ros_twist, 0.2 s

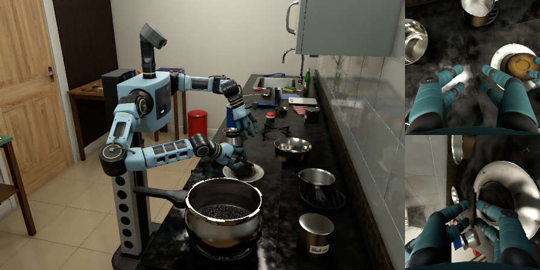R 521 -207 161, 62 61 -50, -36 -34 -87, 6, tips 18 -11 130, 19 12 129, -19 11 129, -19 -11 130. L 541 -47 213, 46 -13 -88, -27 -96 0, 30, tips 19 23 131, 19 -23 131, -19 -23 131, -19 23 131. Base. Camera 650 -1324 735, -23 89 -38, 97 25 -1

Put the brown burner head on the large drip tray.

right_twist: {linear: {x: 0.000, y: 0.000, z: 0.000}, angular: {x: 0.00, y: 0.00, z: 0.00}}
right_gripper: {position: 0.000}
right_thumb: {thumb_x: 0.000, thumb_y: 0.000, thumb_z: 0.000}
right_index: {index_x: 0.000, index_y: 0.000, index_z: 0.000}
right_middle: {middle_x: 0.000, middle_y: 0.000, middle_z: 0.000}
right_ring: {ring_x: 0.000, ring_y: 0.000, ring_z: 0.000}
left_twist: {linear: {x: 0.003, y: -0.001, z: -0.004}, angular: {x: 0.00, y: 0.00, z: 0.00}}
left_gripper: {position: 0.030}
left_thumb: {thumb_x: 0.000, thumb_y: 0.000, thumb_z: 0.000}
left_index: {index_x: 0.000, index_y: 0.000, index_z: 0.000}
left_middle: {middle_x: 0.000, middle_y: 0.000, middle_z: 0.000}
left_ring: {ring_x: 0.000, ring_y: 0.000, ring_z: 0.000}
cmd_vel: {linear: {x: 0.000, y: 0.000}, angular: {z: 0.00}}
